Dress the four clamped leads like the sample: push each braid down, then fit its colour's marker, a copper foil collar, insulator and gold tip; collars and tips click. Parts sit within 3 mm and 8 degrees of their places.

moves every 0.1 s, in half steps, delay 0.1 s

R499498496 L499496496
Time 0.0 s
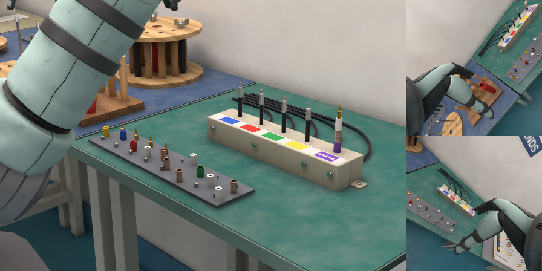C523 R476552505499600500585501553081t513490603i518589604m503590605e489516425 L416565587500600500415500447081t513510603i518411604m503410605e339568574

B499505506
B495516521
R493496503 B491527537
B488534547
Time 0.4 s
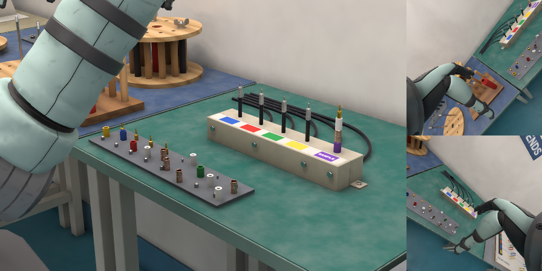C523 R472553510499600500582501557081t513490603i518589604m503590605e487516430 L408564589499600500418499443081t513510603i518411604m503410605e333568574

L484502509 B489534546
B492526534
B496512516
hold
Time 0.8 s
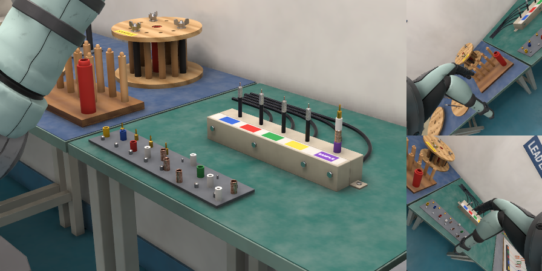C523 R448552531501600499575500566081t513490603i518589604m503590605e477515451 L376566602501600499425500434081t513510603i518411604m503410605e306568574

hold
hold
hold
hold
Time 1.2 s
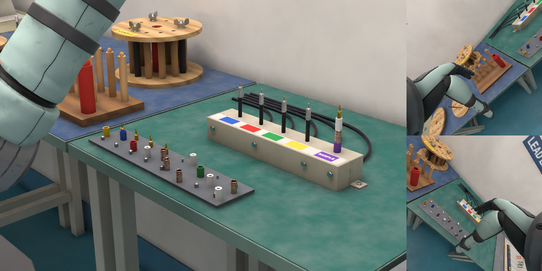C523 R453552528499600500575501566081t513490603i518589604m503590605e477516452 L380565598499600500425500434081t513510603i518411604m503410605e306567574

hold
hold
hold
hold
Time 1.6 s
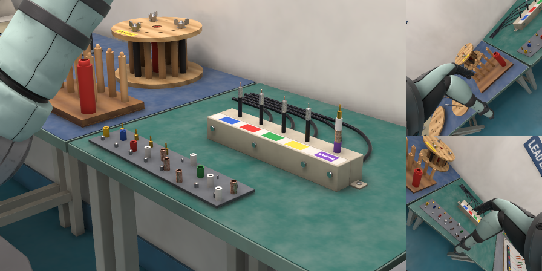C523 R451552529500600500575501566081t513490603i518589604m503590605e477516452 L378565600500600500425500434081t513510603i518411604m503410605e305568574

R518498512t500502501i500498501m500498500 L491496506
R537498528t500507501i500493501m500492500 L478498518
R559502542t500511501i500489501m500488500 L472498529
R578506550t500512500i500488500m500488500 L469496533
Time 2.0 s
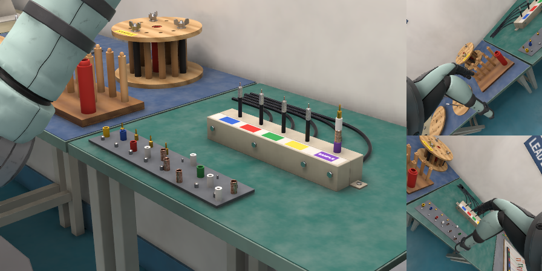C523 R457552533499600499575501566078t513494604i518584605m503585605e478517453 L376565602500600499425500434081t513510603i518411604m503410605e305569574

R586510552t500512500i500489500m500488500 L474496527
R585514554t500512500i500489500m500488500 L482496519
R583520553t500513500i500488500m500488500 L490496508
R581524553t500513500i500489500m500488500
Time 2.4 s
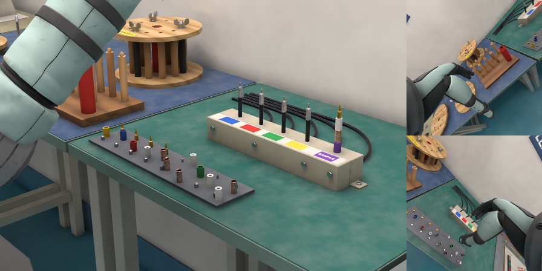C523 R476556546499600499575501566050t513508605i518570606m503570605e481522459 L371565609500600499425500434081t513510603i518411604m503410605e304571574

R579530553t500511500i500488500m500488500
R579538553t500510500i500489500m500489500
R578544550t500505500i500494500m500495500
R574550547t500503500i500496500m500496500
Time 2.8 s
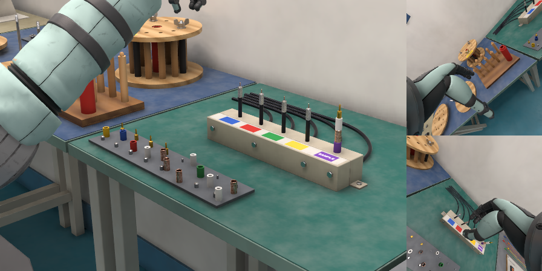C523 R493564559499600499575502566023t513521605i518556606m503557605e484531468 L371565609500600500425500434081t513510603i518411604m503410605e304571574

R569558544502502498500t500503499i500496499m500498499
R563566541t501516495i499488496m500493498
R556574538t500502499i500498499m500499499
R549580532t501512497i500493498m500496499
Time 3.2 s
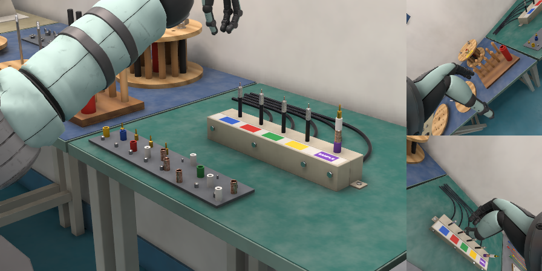C523 R508578569499600499576501565009t513529603i517549604m504552604e484542478 L371565609500600500425500434081t513510603i518411604m503410605e304571574

R540584524t499494502i501507502m500503501
R531584518502500498500 L499496496
R520568512i500506502
R509546504t500496501
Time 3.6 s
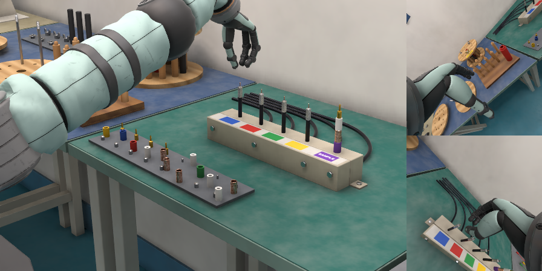C523 R517597575499600499576501565013t512527604i518553605m503554605e484555485 L371565609500600500425500434081t513510603i518411604m503410605e304571574

R502522498
hold
R499498496
hold
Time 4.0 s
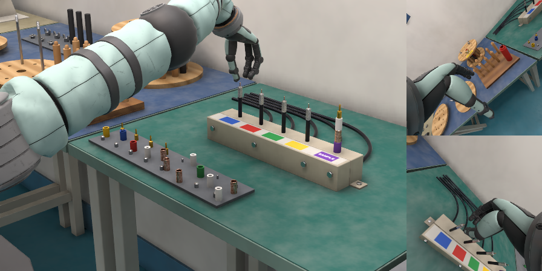C523 R518602576500600500576500565017t513525604i518554606m503554605e485559486 L371565609500600500425500434081t513510603i518411604m503410605e304571574

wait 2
R499496496
hold
R499496496 L499494494
L499492494
hold
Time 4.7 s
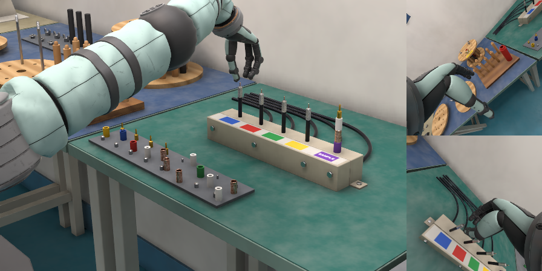C523 R518602576500600500576500565017t513525604i518554606m503554605e485559487 L371565608500600500425500434081t513510603i518411604m503410605e304571574

hold
L499496496
hold
R496506497
R494522499
R495530497
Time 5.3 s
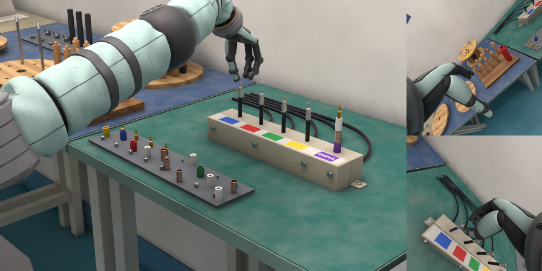C523 R518602576500600500576500565017t513525604i518554606m503554605e485560487 L371565608500600500425500434081t513510603i518411604m503410605e304571574

R496526497
R499516496
R499506496
hold
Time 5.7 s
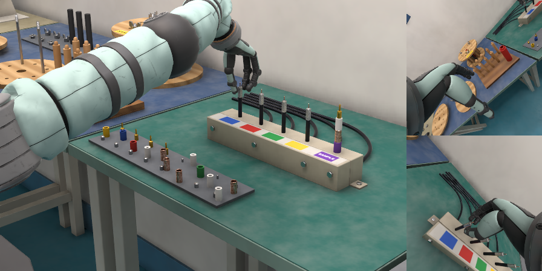C523 R517609576500600500576500565017t513525604i518554606m503554605e486562487 L371565608500600500425500434081t513510603i518411604m503410605e304571574

hold
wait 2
R499496494
R500494492
hold
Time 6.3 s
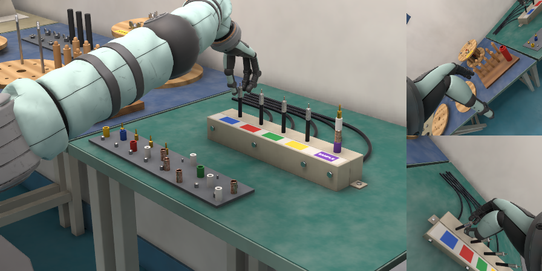C523 R517609576500600500576500565017t513525604i518554606m503554605e486563486 L371565608500600500425500434081t513510603i518411604m503410605e304571574

hold
R498496498t500501500i500498500m500499500
R498496500t500505500i500494500m500495500
hold
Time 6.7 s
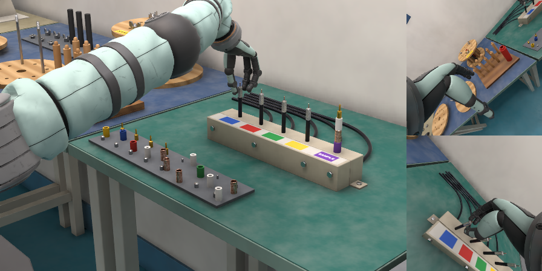C523 R517608576500600500576500565017t513525604i518554606m503554605e486562486 L371565608500600500425500434081t513510603i518411604m503410605e304571574

Ri500494500m500495500
Rt500504500m500495500
Rt500504500i500499499m500495500
Rt500504500m500495500
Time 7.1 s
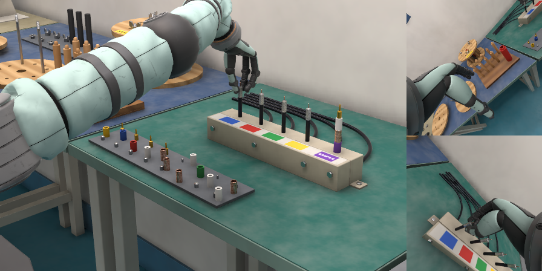C523 R517608576500600500576500565007t513530604i518549606m503548605e485562487 L371565608500600500425500434081t513510603i518411604m503410605e304571574

Rt500499500m500495500
Rt500503499i500494499m500500499
Rt501507498i499490498m500500499
Rt501512495i499488496m500499498
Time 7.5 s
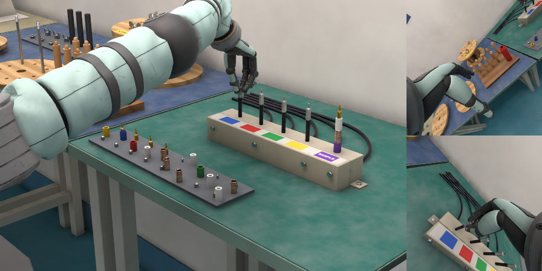C523 R517608576500600500576500565003t513531604i518550606m503543605e485562487 L371565608500600500425500434081t513510603i518411604m503410605e304571574

hold
Rt502512496m500498499
R499504494i499489496
R499512494
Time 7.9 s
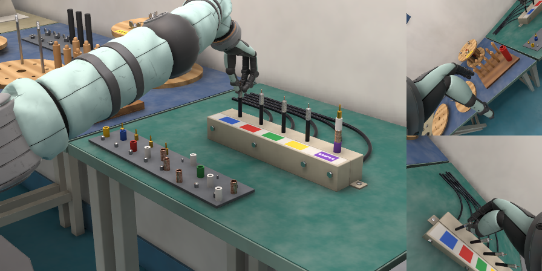C523 R517609576500600500576500565000t512533604i518548606m503542603e485562487 L371565608500600500425500434081t513510603i518411604m503410605e304571574

R499520496
R499522496
R499520496
R499516496
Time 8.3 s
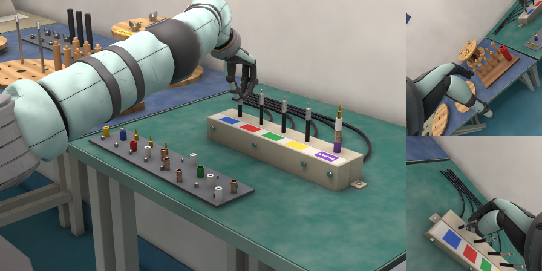C523 R517613576500600500576500565000t512533604i517548606m503542603e486564487 L371565608500600500425500434081t513510603i518411604m503410605e304571574

R499510496
hold
hold
R499504496500498500500t502509497
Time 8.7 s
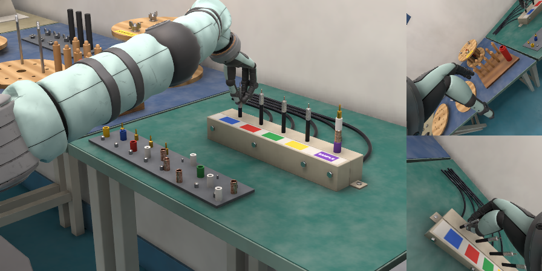C523 R517614576500600500576500565000t512533604i517548606m503542603e486565487 L370565608500600500425500434081t513510603i518411604m503410605e304571574

hold
hold
R501500496t501507497i500491497
R501498496t500502499i500497499
R499494496t500499500i500501500m500501500
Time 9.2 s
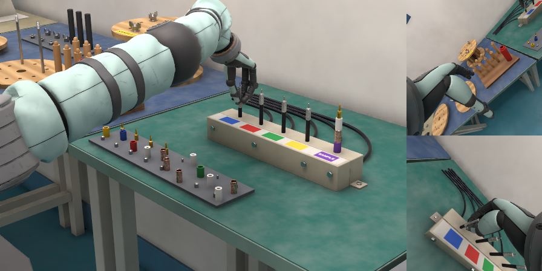C523 R517614576500600500575500566000t512533604i517548606m503542603e486565487 L371565608500600500425500434081t513510603i518411604m503410605e304571574

R499492494t500499500i499502500m500502500
R507488487t500498500i500502500m500503500
R515482478t500498500i500502500m500503500
R525476464t500494500i500505500m500507501
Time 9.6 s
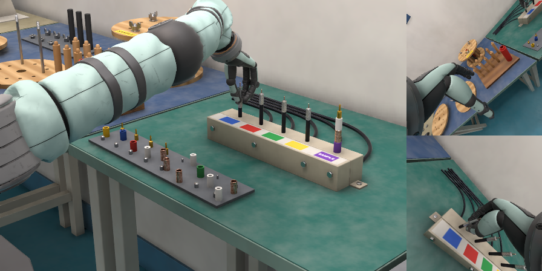C523 R518613575500600500575500566003t512531604i517551606m503543603e487564485 L371565609500600500425500434081t513510603i518411604m503410605e304571574

R538476451i500504499m500508501e534496462
R538482453t501495500m500507501e529498465
R527488465i500500499m500505501e517496475
R514492480e508500491
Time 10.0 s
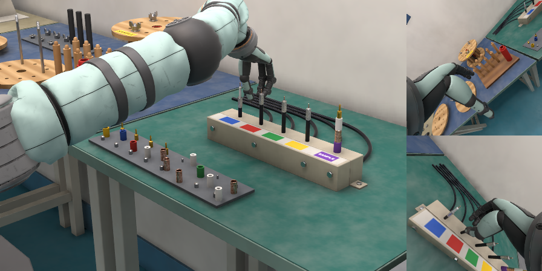C523 R525609567500600500575500566014t512526604i517554605m503551604e494562477 L371564608500600500425500434081t513510603i518411604m503410605e304571574

hold
hold
hold
Rt500501500i501498500m500498500
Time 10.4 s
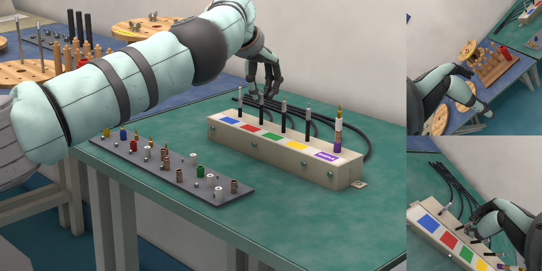C523 R527609565500600500575500566016t513525604i517554605m503554605e495562475 L371565609500600500425500434081t513510603i518411604m503410605e304571574

Rt500503500i501496500m500496500
hold
Rt500503500i500496500m500496500
Rt500503500i500496500m500496500
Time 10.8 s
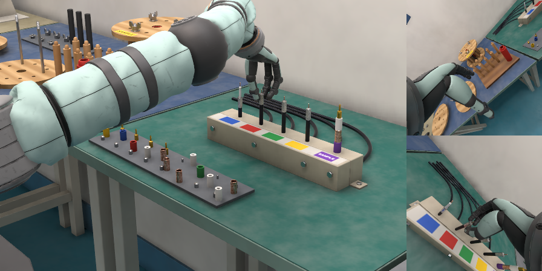C523 R527609565500600500575500566012t513527604i518551605m503551605e495561475 L371565608500600500425500434081t513510603i518411604m503410605e304571574

R499496496i500496500m500496500
Rt500503500i500499500m500496500
Rt500503501i500501500m500496501
Rm500496501
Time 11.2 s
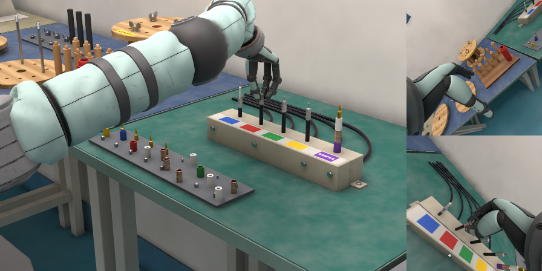C523 R527609565500600500575500566005t513530604i518549606m503546605e495561475 L371565608500600500425500434081t513510603i518411604m503410605e304571574

Rt500504500m500496500
Rt500502499i499498499m500499499
Rt500506498i499495499m500499499
Rt501510496i499492497m500498498
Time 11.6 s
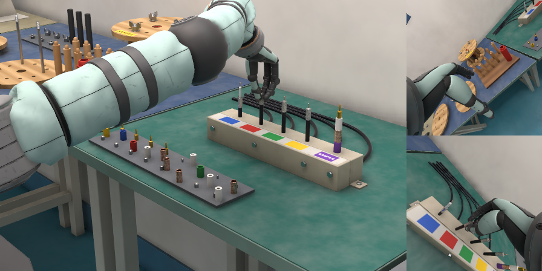C523 R527609565500600500575500566002t513532605i518550605m503542605e495561475 L371565608500600500425500434081t513510603i518411604m503410605e304571574

Rt501511496
hold
Ri500493498
Rm500499500
Ri500492498
Rt501511496i499492497
Rm500499499
R498504498i499492497
R499514496
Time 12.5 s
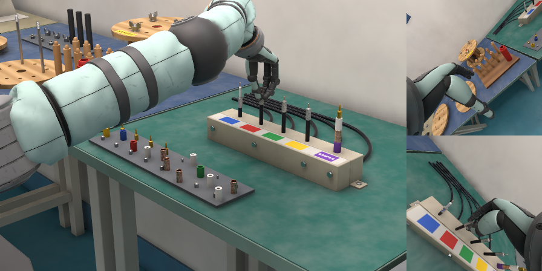C523 R527609565500600500575500566000t512533604i518549605m503540604e495561475 L371565608500600500425500434081t513510603i518411604m503410605e304571574

R501520496
R501522496
R501520496
R500518498
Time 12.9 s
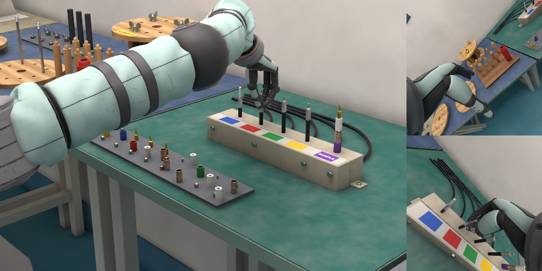C523 R527613565500600500575500566000t512533604i518549605m503540603e496563475 L371565608500600500425500434081t513510603i518411604m503410605e304571574

hold
R501504496
hold
hold
R501500496t502508498i499494498
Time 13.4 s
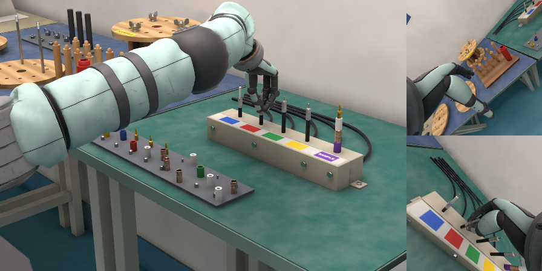C523 R527615565500600500575500566000t512533604i518549605m503540603e496565475 L370565608500600500425500434081t513510603i518411604m503410605e304571574

R501498496t501503499i500498499
R501496496t500499500i500501500m500501500
R501492496t500499500i500501500m500502500
R506486489t500498500i500502500m500503500
R515480478t500498500i500502500m500503500
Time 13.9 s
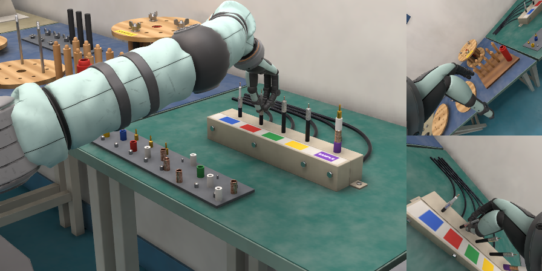C523 R527614565500600500575500566002t512531604i518550605m503541603e496564475 L371565608500600500425500434081t513510603i518411604m503410605e304571574

R528476463t500494500i500506500m500508501
R538474451i500504500m500510501
R536478454t501495500i500502500m500509502
R527486465m500506501
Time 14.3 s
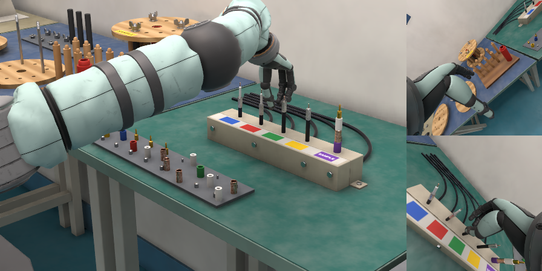C523 R534610557500600500575500566013t512527604i518555605m503550604e500562469 L371565608500600500425500434081t513510603i518411604m503410605e304571574

R515494478
R504496493
hold
hold
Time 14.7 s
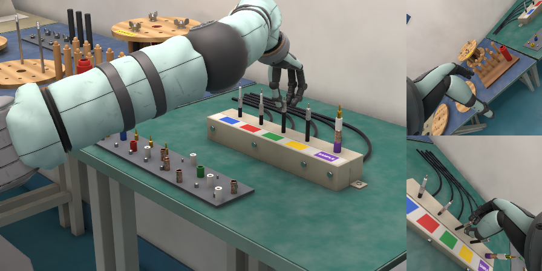C523 R537609554500600500575500566016t513525604i518554605m503554605e501561465 L371565608500600500425500434081t513510603i518411604m503410605e304571574

Rt500502500i500497500m500498500
Rt500504500i500495500m500496500
Ri500495500
Rt500504500i500495500m500496500
Rt500504500i500494500m500496500
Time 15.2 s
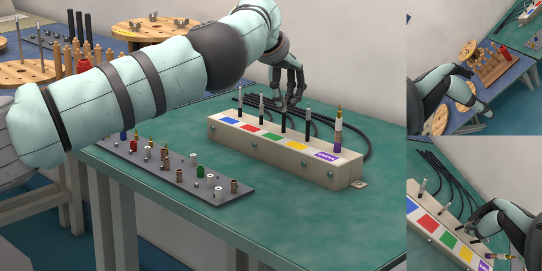C523 R537609554500600500575500566010t513528604i518550605m503551605e501561465 L371565608500600500425500434081t513510603i518411604m503410605e304571574

Ri500499500m500496500
Rt500504500m500495500
Rt500499500m500495500
Rm500495500
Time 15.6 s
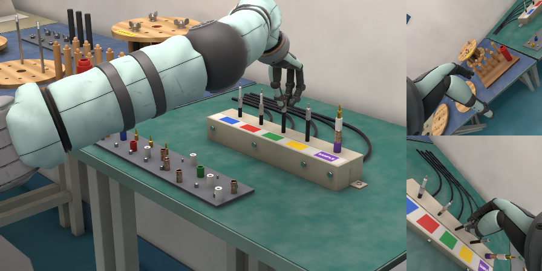C523 R537609554500600500575500566004t513531604i518549606m503546605e501561465 L371565608500600500425500434081t513510603i518411604m503410605e304571574

Rt500504498i499494498m500500499
Rt501509497i499491497m500500499
hold
hold
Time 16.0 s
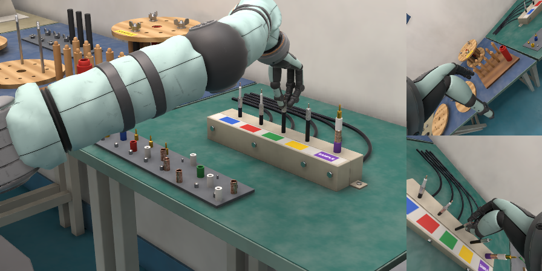C523 R537609554500600500575500566002t513531604i518548605m503543604e501561465 L371565608500600500425500434081t513510603i518411604m503410605e304571574

hold
R499504496
R499514496
R499520496
R499522496t501508497i499492497
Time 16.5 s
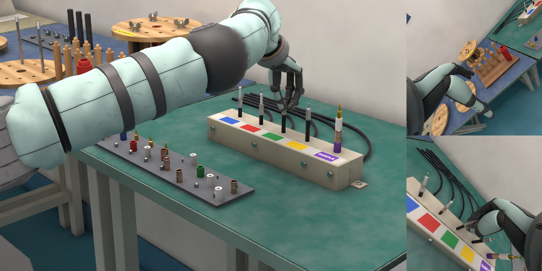C523 R537611554500600500575500566001t513532604i518548606m503543604e502562465 L371565608500600500425500434081t513510603i518411604m503410605e304571574

R499520496t501509497i499491497
R499516496t501510496i499490496m500499499
R501508496t501510497
R501504496
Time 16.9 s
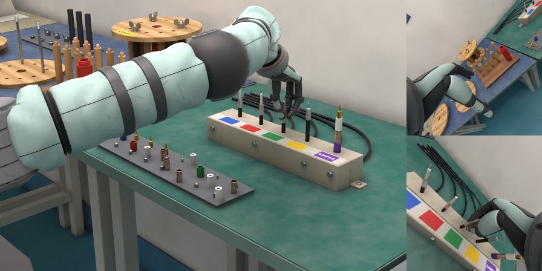C523 R537615554500600500575500566000t512533603i518548606m503543604e502564465 L371565608500600500425500434081t513510603i518411604m503410605e304571574

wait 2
R501500496t501505499i500495499
R501498496t500500499i500501500
R501496496t500499500m500501500
R501492496t500498500i500502500m500502500
R506486489t500498500i500502500m500503500
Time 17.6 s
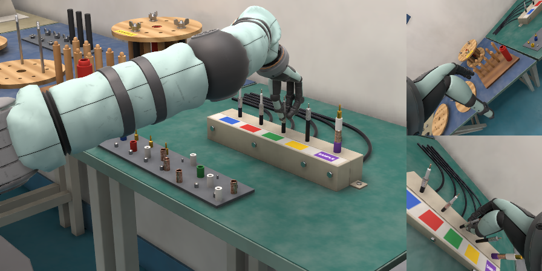C523 R537615553500600500575500566002t512532604i518550606m503543603e502564465 L371565608500600500425500434081t513510603i518411604m503410605e304571574

R512480480t500498500i500503500m500504500
R525476464t500495500i500504500m500508501
R538476451m500508502
R538482455t501496501
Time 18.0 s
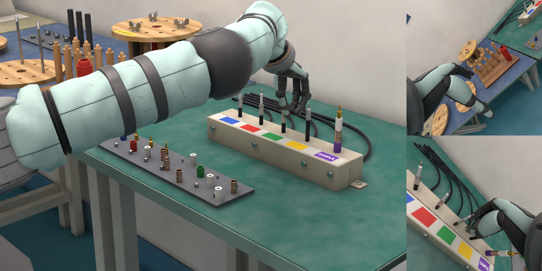C523 R540611549500600500575500566008t512529604i518552606m503547603e503562461 L371565608500600500425500434081t513510603i518411604m503410605e304571574

R527488465m500504501
R514492480
Rt500499500
hold
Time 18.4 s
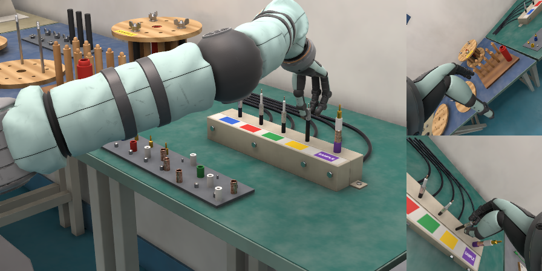C523 R547609542500600500575500566016t512525605i518555606m503554605e505561456 L371565608500600500425500434081t513510603i518411604m503410605e304571574

hold
Rt500504500i500496500m500497500
Rt500505500i500493500m500495500
Rt500505500
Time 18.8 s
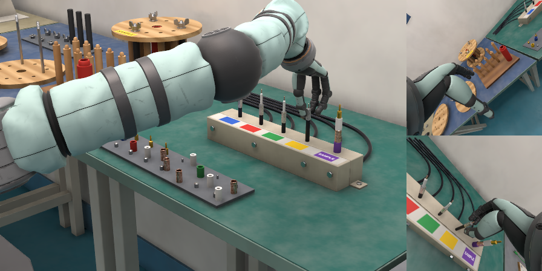C523 R547609542500600500575500566016t512525605i518554606m503554605e505561456 L371565608500600500425500434081t513510603i518411604m503410605e304571574

Rt500505500i500493499m500495500
Rt500505500i500496499m500495500
Rt500505500i500498499m500495500
Rt500500499m500495500
